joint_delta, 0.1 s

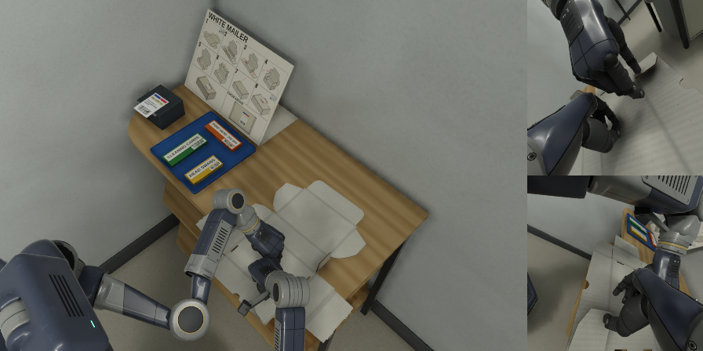R joints 28 53 -52 99 69 -91 -24, 453 -43 885, 0 2 -100, 26 97 2, 23, tips 15 21 124, 15 74 125, 6 44 74, -10 40 66, -22 39 59. L joints -51 73 76 81 -31 -102 -101, 536 11 863, 15 1 -99, -17 99 -1, 0, tips 18 -49 116, 17 -59 120, 6 -44 70, -10 -40 63, -21 -39 56. Torso joints 477. Base. Camera 138 -393 2019, 41 44 -80, 73 -68 0

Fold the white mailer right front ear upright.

R458523493510465492593500t500501500i500499500m500500500r500500500l500500500 L501488504498494507497525t498530509i498482506m500500502r500500502l500500503 B500500501
